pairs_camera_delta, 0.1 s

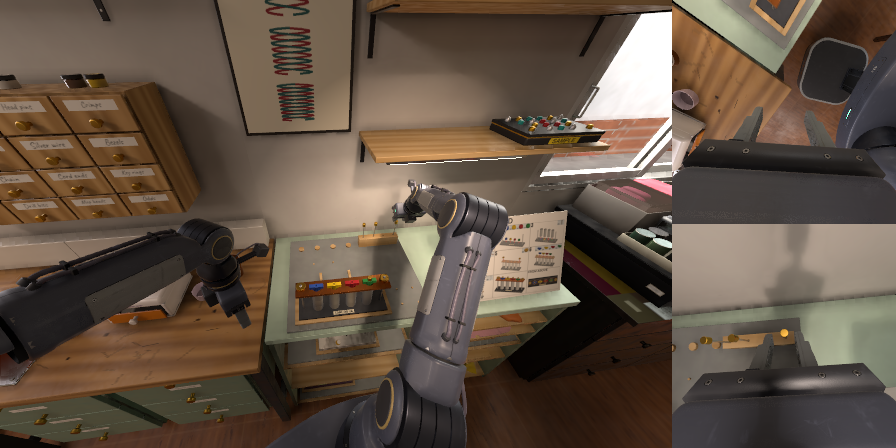R 260 -24 932, -10 29 95, 99 -6 12, 31. L -224 203 531, 0 78 63, 60 50 -62, 60. Base. Camera 737, 0 -77 -63

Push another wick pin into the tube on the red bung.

R: position x=-2 y=+6 z=+14 rotation rx=+0.4 ry=+0.8 rz=+0.7 | L: position x=+0 y=+0 z=+0 | base forward=+0 left=+0 turn_left=+0.0
